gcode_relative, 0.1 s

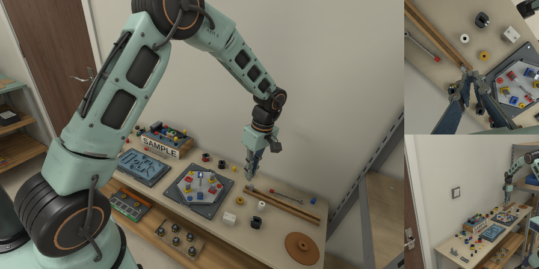R 544 -1 959, 0 0 -100, -100 9 0, 9. Base. Camera 58 -297 1467, 54 63 -56, 78 -62 6

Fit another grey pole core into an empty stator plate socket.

G91 G1 X-15.2 Y25.4 Z-0.4 A0.3 B0.0 C-5.3 S0.1
